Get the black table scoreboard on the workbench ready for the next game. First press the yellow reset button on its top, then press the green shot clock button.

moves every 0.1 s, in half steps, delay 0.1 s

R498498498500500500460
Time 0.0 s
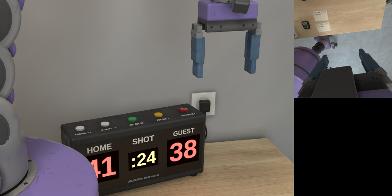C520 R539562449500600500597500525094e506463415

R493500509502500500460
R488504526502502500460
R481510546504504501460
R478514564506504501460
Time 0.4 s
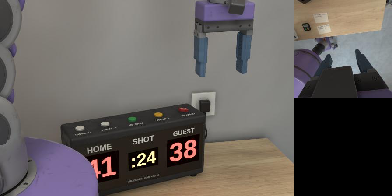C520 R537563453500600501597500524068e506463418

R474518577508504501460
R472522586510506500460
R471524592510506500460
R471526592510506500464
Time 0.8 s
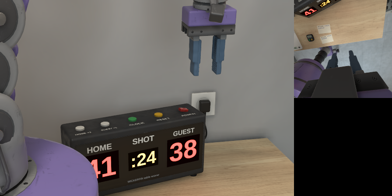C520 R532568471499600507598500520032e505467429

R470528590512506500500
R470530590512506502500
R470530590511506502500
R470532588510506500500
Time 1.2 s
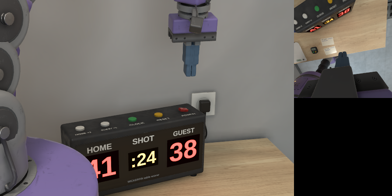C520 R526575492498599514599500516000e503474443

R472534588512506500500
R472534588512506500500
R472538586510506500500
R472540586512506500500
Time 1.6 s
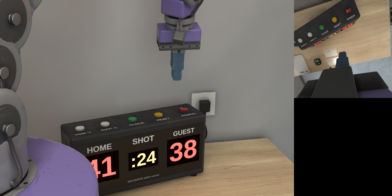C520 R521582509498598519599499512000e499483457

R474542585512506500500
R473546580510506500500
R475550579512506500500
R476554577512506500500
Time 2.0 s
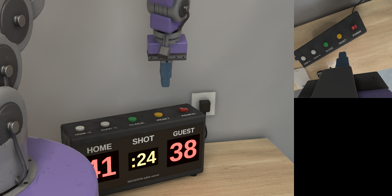C520 R514594531498596527600500507000e495494471

R480556566510506500500
R484556551510506500500
R489548534508504501500
R491540518
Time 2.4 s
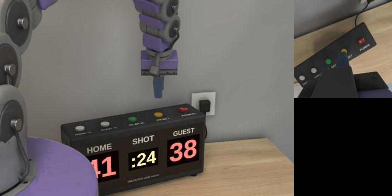C520 R510607545499594533600500503000e491508481

R495522509
R498506502
hold
hold
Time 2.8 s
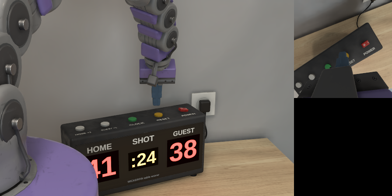C520 R509612547499594534600500503000e490515484

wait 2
R499494496
hold
R497494496
hold
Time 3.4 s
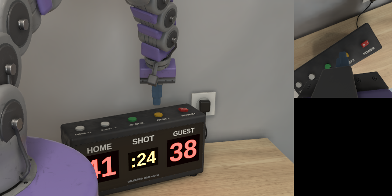C520 R509612547499594534600500503000e490514484

hold
hold
R506510501
R511524504
R509526503
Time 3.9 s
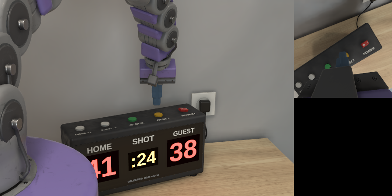C520 R510613547499594534600500503000e491515484

R502518500
R500512498
R499512496
R499512496
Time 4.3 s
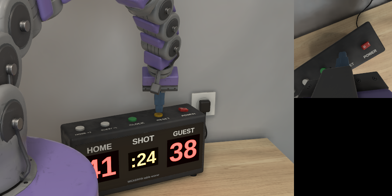C520 R511618548499594534600500503000e491520486

R497506496
R493486495
R484466490
R466456481
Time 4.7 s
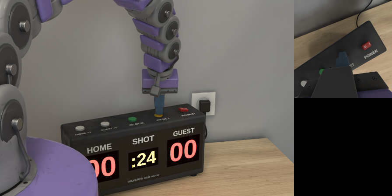C520 R511619548499594534600500503000e491520486

R449460474
R436480468
R437494472
R449510474
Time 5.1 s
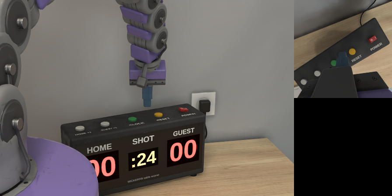C520 R503612544499594534600500503000e486510482

R467512483
R482508491500500500500
hold
hold
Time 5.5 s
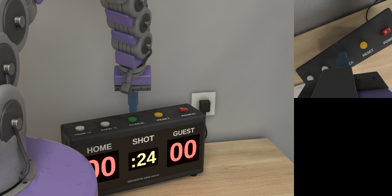C520 R493615540499594534600500503000e482509482

hold
hold
R498508498
R497518496
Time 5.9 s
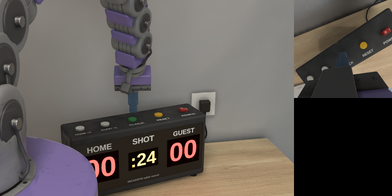C520 R493614540499594534600500503000e482509482

R497518496
R498514498
R500512498
R499506496
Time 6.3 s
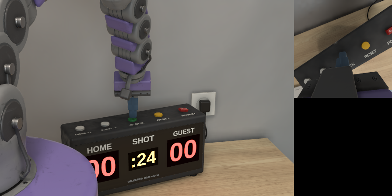C520 R493619540499594534600500503000e482513483

R499482494
R498456490498500500500
R500434474496500501500
R499428458494500499500
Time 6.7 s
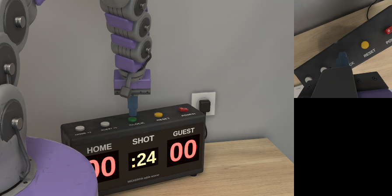C520 R493615539499594534600500503000e482510481

R499436435490500500500
R501446419486500500540
R501456411486500500540
R501466405484500501540
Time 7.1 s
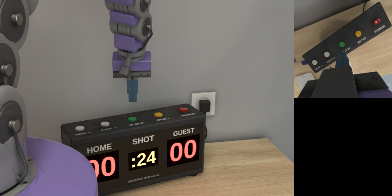C520 R493602527500596528600500503004e482495473

R500476411484500501540
R499484421486500500540
R500488437488500500540
R500492451490500500540
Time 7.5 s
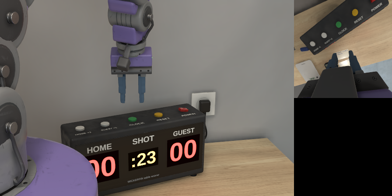C520 R494597510500598519600500502035e482486464

R497496472494500501540e494496499
R498498488498500500536
hold
R497496496
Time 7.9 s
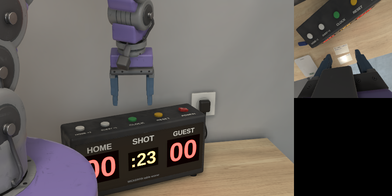C520 R494596502500599514600500502076e481484462

hold
hold
hold
hold
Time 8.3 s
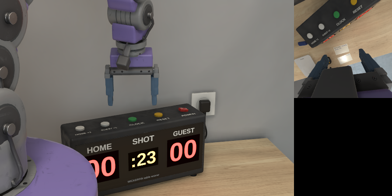C520 R494596502500599514600500502094e481484462

hold
hold
hold
hold
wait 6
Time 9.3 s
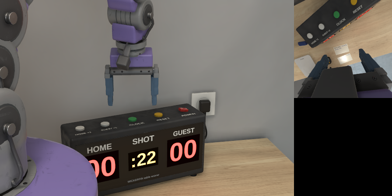C520 R494596502500599514600500502094e481484462

done
